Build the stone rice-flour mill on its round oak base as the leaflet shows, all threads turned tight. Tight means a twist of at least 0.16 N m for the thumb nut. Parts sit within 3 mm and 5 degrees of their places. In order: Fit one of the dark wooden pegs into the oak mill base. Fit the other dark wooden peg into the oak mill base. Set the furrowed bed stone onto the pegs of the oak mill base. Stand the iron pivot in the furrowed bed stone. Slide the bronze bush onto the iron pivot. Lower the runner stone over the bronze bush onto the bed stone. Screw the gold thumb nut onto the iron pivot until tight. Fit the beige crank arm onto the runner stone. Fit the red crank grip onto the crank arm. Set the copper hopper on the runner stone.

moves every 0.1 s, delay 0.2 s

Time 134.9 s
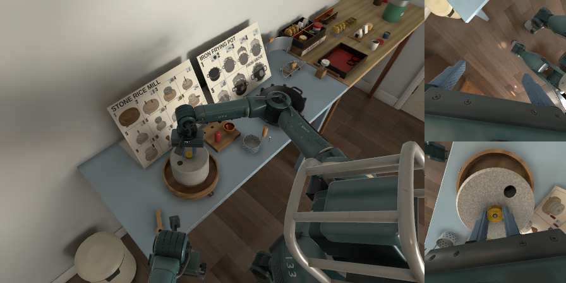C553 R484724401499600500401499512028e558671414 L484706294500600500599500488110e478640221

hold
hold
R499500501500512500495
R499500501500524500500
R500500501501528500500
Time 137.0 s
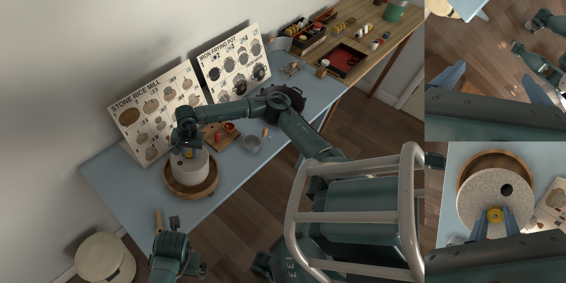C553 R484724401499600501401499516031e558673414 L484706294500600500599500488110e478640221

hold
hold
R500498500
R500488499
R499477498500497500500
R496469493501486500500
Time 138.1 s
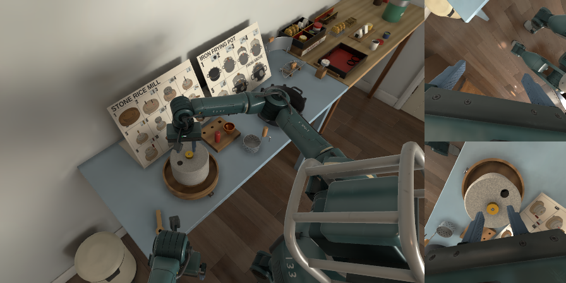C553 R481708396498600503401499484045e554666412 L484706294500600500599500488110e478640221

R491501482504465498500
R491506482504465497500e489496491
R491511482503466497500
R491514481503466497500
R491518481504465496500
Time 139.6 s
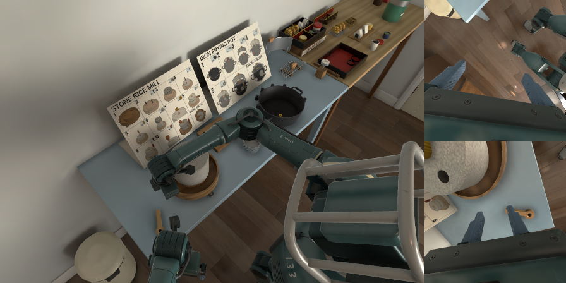C553 R466726366495597522554521419045e533670393 L484706294500600500599500488110e478640221

R491520481505466492500
R491521481505466491500
R491521481505467491500
R491524481505467491500
R491525483505468491500
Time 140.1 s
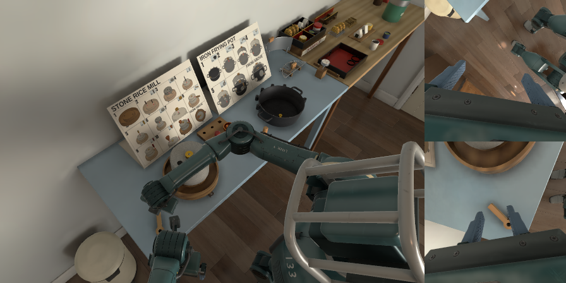C553 R461738356494596529594515470045e526674382 L484706294500600500599500488110e478640221

R493526486504475492500
R496523490503484495500
R498514495501492498500
hold
hold
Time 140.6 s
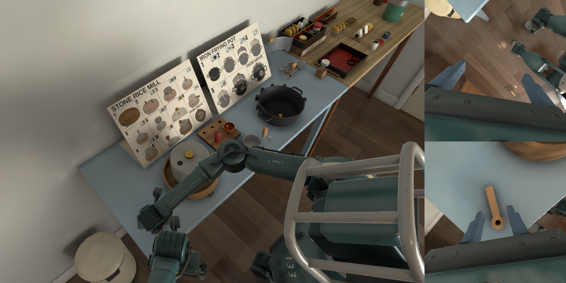C553 R457751347493594534598500520045e521681370 L484706294500600500599500488110e478640221

R500500500500500500500
hold
R500501500500500500495
R499507501
R498514502
R499517502
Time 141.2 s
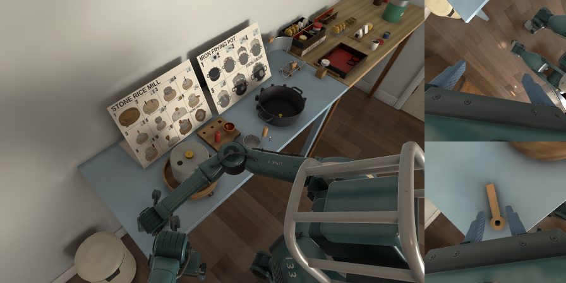C553 R457753347492594534597500522040e521681369 L484706294500600500599500488110e478640221

R500514501
R500508500
R499503500500500500497
R500500500
hold
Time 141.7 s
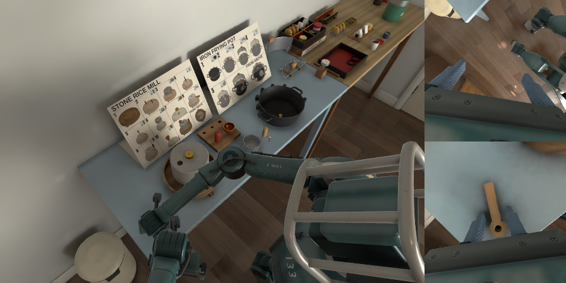C553 R456759348492594534597500522040e521685368 L484706294500600500599500488110e478640221

hold
hold
R500500500500500500463
hold
hold
hold
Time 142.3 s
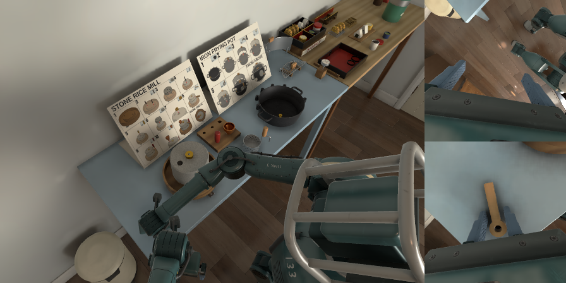C553 R456759348492594534597500522028e521686368 L484706294500600500599500488110e478640221

hold
hold
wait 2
R499486500499502501500
R499471500498506503500
R499457500496516506500
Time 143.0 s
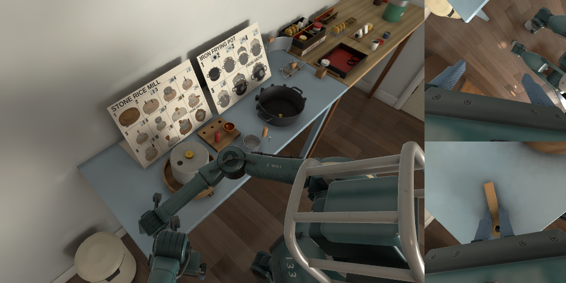C553 R456759348493594534598500522015e521686368 L484706294500600500599500488110e478640221

R500450499494526509500
R499446499493532511500
R499447499492534511500
R499449500492534511500
R499450500492535510500
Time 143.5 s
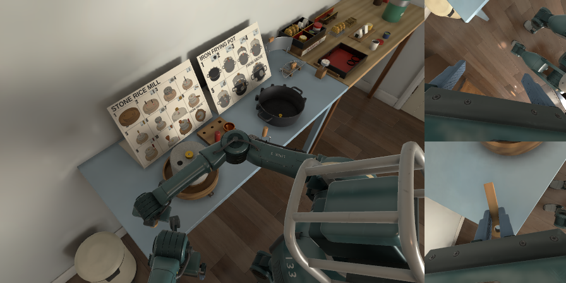C553 R456733347490596527597516480015e522674374 L484706294500600500599500488110e478640221

R502453503491535509500
R505458507491535509500
R510466514491535508500
R514475520491535507500
R519483528491536507500
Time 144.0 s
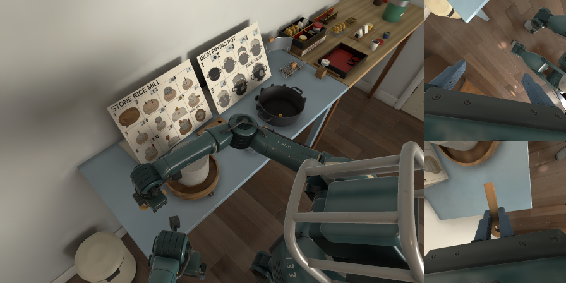C553 R458708349487597518560522423015e526662380 L484706294500600500599500488110e478640221

R524490533490536506500
R527496538490535505500
R529500540490535504500
R530501541489536504500
R530500541489536503500
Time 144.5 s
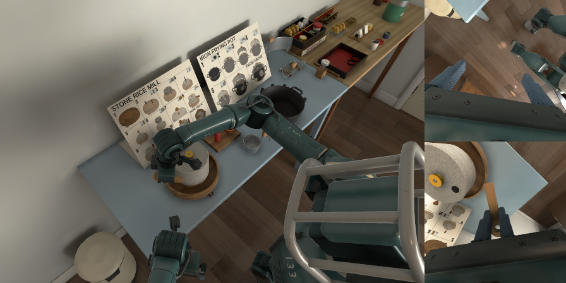C553 R470701366484598509497509400015e539661399 L484706294500600500599500488110e478640221

R529499541489535502500
R529500541489535501500
R530501541489535501500
R530500541489535500500
R529499541489535499500
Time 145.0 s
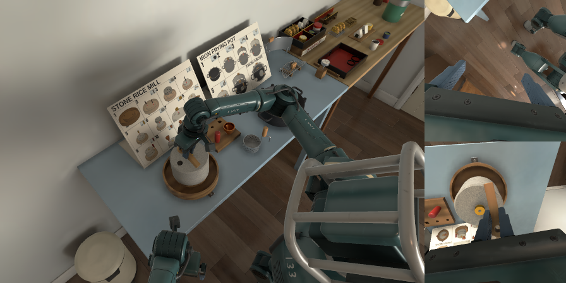C553 R486701389481598499435487425015e562665415 L484706294500600500599500488110e478640221

R529500541488535499500e541503510
R530501541488535499500e538501507
R529501540488535498500
R526505536488535497500
R523511531487534496500
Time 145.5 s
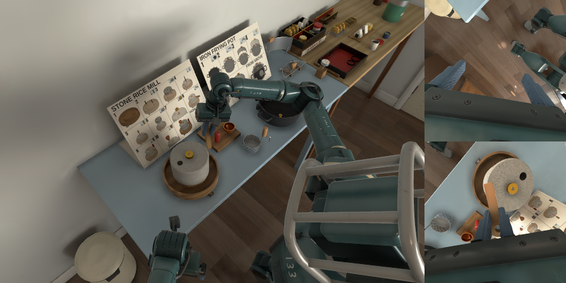C553 R502702412479597490404477485015e584668422 L484706294500600500599500488110e478640221

R518521524487533495500
R512529516488533495500
R506539507488532495500
R502545502489529495500
R500542500492520496500
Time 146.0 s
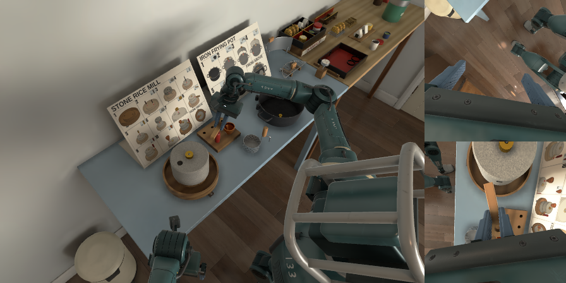C553 R512712425477595480414489550015e597672423 L484706294500600500599500488110e478641221

R500532499495512498500
R500517499
R500505500500501500500
hold
R500499500
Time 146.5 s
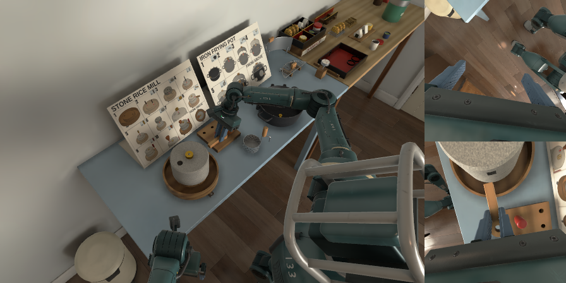C553 R512729425475594476430500572015e599677423 L484706294500600500599500488110e478641221

R500499500500500500500
hold
R499501500
R497502500
R496503500
R496504500500500501500
R495504500
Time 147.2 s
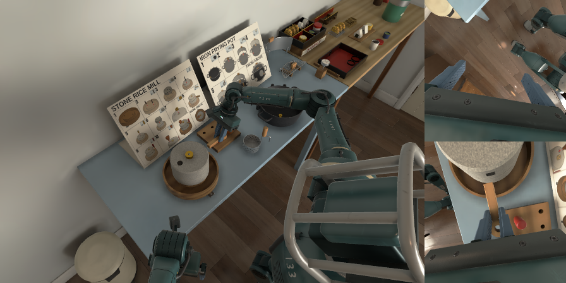C553 R511729425475594476431500572015e599677423 L484706294500600500599500488110e478641221

R495502499
R495501497
R495500496501501500500
R496500496
R496500497
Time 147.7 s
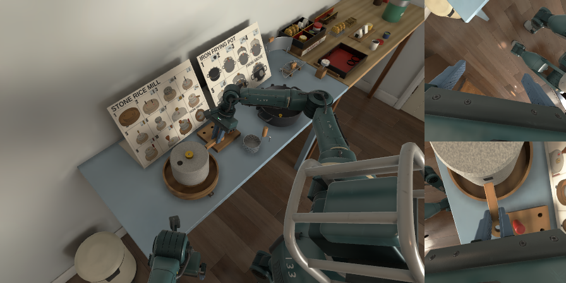C553 R508731424475594476431499572015e597678423 L484706294500600500599500488110e478641221

R496500496
R496500496
R496500496
R495500495e496498500
R495500496e497496500
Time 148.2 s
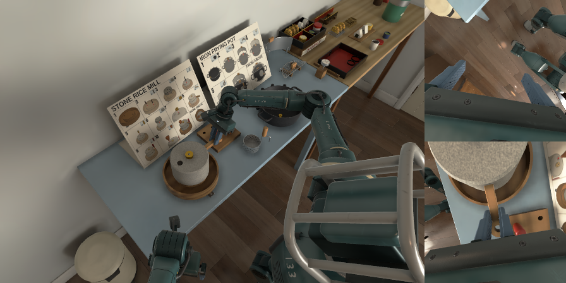C553 R506731422474594477431499573015e595678423 L484706294500600500599500488110e478641221

R496500496
R496500496
R497500496
hold
hold
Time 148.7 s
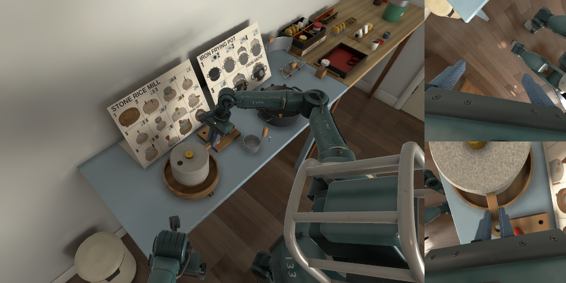C553 R504731420474594477431499573015e593677423 L484706294500600500599500488110e478640221

R500500500499499500500
hold
hold
R496499495
R492499491
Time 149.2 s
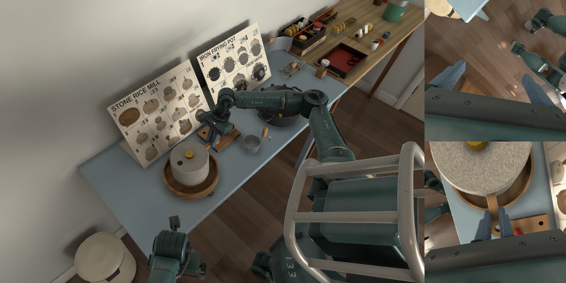C553 R503731420474594477431499572015e592677423 L484706294500600500599500488110e478640221

R490500490
R491500491
R495500494
hold
hold
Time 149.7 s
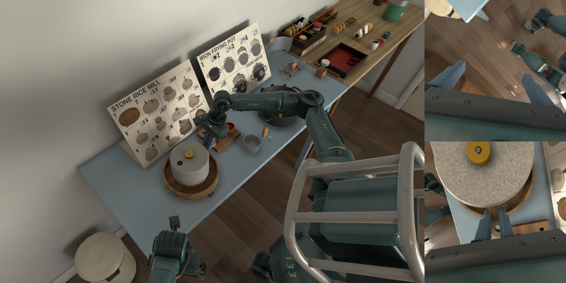C553 R500731416475594477431499572015e589677423 L484706294500600500599500488110e478640221

hold
R498500499
R498500499500498501500
R498500499500498501500
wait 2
R500500500500500500500
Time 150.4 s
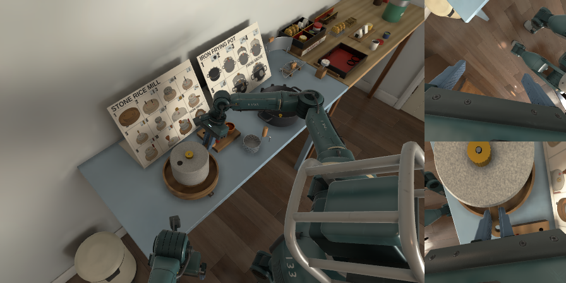C553 R500731416475594477430499572015e589677423 L484706294500600500599500488110e478640221

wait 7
R500500500500500500535
R499500500
R499500499500499500500
hold
hold
hold
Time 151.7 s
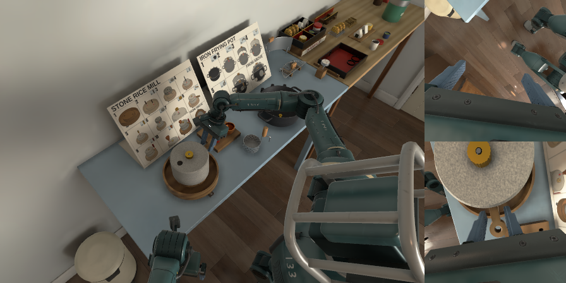C553 R499731416475594477430499571038e588677423 L484706294500600500599500488110e478640221

hold
R500499500
R500497500
R500488500
R500479501
R501475504500500499500
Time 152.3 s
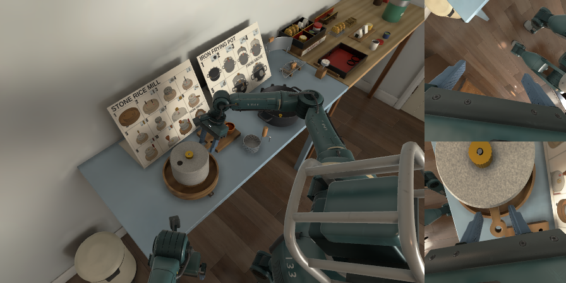C553 R499730416475594477430499571050e588677423 L484706294500600500599500488110e478640221

R503479509502500498500
R507490515504500496500
R511501523506500493500
R515513532508499490500
R517521537510499489500
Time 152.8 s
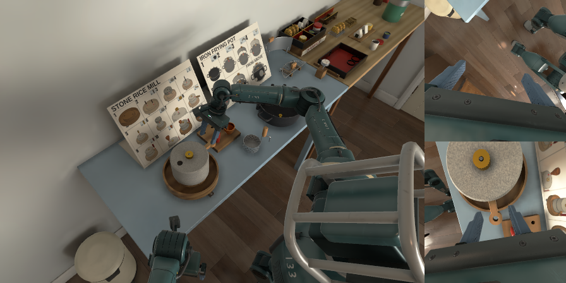C553 R501720420478595480430499571050e588674423 L484706294500600500599500488110e478640221

R517526537510500489500
R515527533509500490500
R510525522507499493500
R506521512504499496500
R502512505
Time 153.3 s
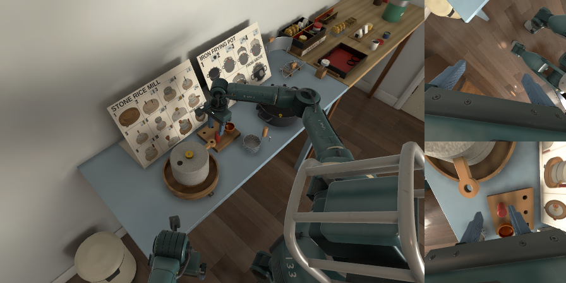C553 R509731438496600496429501571050e584675422 L484706294500600500599500488110e478640221

hold
hold
R500501500
R501511502501501500500
R502523503
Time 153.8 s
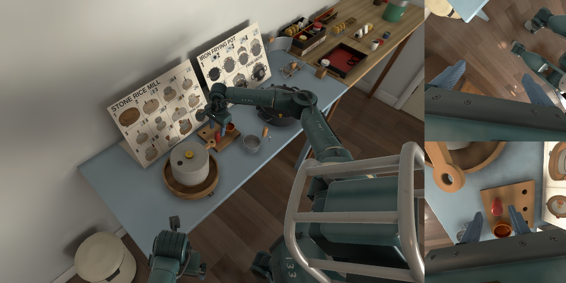C553 R511737442500600499429501570050e583677422 L484706294500600500599500488110e478640221

R501528502501501500500
R500525501
R500515500
hold
hold
